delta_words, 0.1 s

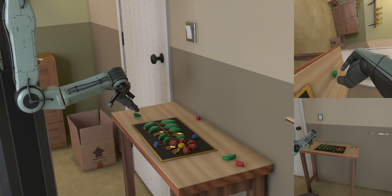R -98 527 1607, 54 77 36, -55 0 84, 11, tips 20 35 149, 21 77 150, 8 53 89, -13 48 79. Base. Camera 575, -2 29 96, 100 7 0

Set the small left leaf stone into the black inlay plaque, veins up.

R down 10 away 1 open 1t500500500i500500500m500499500r500500500 B500500500
